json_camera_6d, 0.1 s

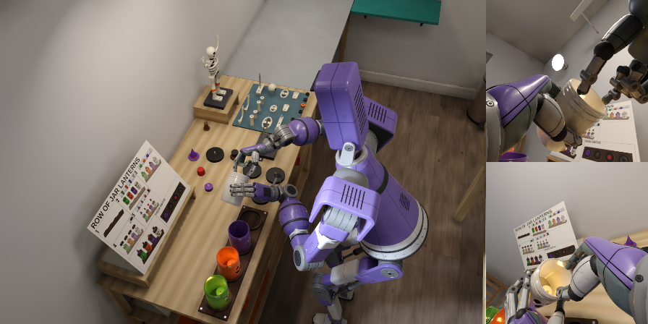R -3 40 1679, -36 93 -12, -90 -31 30, 24, tips 15 19 124, 15 74 126, 6 43 74, -10 40 66. L -28 108 1656, -99 6 15, 16 21 96, 78, tips 15 -3 125, 21 -98 127, 4 -93 125, -12 -93 121. Base. Camera 1552, -6 -64 -77
{"right": {"position": [-0.003, 0.040, 1.679], "rotation": [-0.246, -0.216, -0.945, -0.901, -0.309, 0.305], "gripper": 0.024, "thumb": [0.015, 0.019, 0.124], "index": [0.015, 0.074, 0.126], "middle": [0.006, 0.043, 0.074], "ring": [-0.010, 0.040, 0.066]}, "left": {"position": [-0.028, 0.108, 1.656], "rotation": [-0.025, -0.975, 0.219, 0.163, 0.212, 0.964], "gripper": 0.078, "thumb": [0.015, -0.003, 0.125], "index": [0.021, -0.098, 0.127], "middle": [0.004, -0.093, 0.125], "ring": [-0.012, -0.093, 0.121]}, "base": [0.000, 0.000, 0.000]}

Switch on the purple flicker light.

{"right": {"position": [0.001, 0.025, 1.680], "rotation": [-0.242, -0.206, -0.948, -0.905, -0.305, 0.297], "gripper": 0.033, "thumb": [0.015, 0.014, 0.124], "index": [0.015, 0.080, 0.126], "middle": [0.006, 0.043, 0.074], "ring": [-0.010, 0.040, 0.065]}, "left": {"position": [-0.034, 0.125, 1.656], "rotation": [-0.022, -0.986, 0.167, 0.189, 0.160, 0.969], "gripper": 0.063, "thumb": [0.016, -0.022, 0.125], "index": [0.022, -0.094, 0.128], "middle": [0.004, -0.087, 0.125], "ring": [-0.012, -0.091, 0.122]}, "base": [0.000, 0.000, 0.000]}
